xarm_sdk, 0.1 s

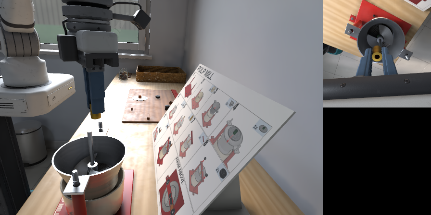R 445 -427 1083, 0 1 -100, 53 -85 -1, 17. Base. Camera 541 -743 1202, 7 93 -36, 100 -5 6
arm.set_servo_cartesian([445.1, -427.0, 1083.4, -179.7, -0.2, 32.1])
arm.set_gripper_position(130)
base.move(0.0, 0.0, 0.0)

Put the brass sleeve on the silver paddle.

arm.set_servo_cartesian([443.0, -436.3, 1085.8, -179.9, 0.0, 32.1])
arm.set_gripper_position(3)
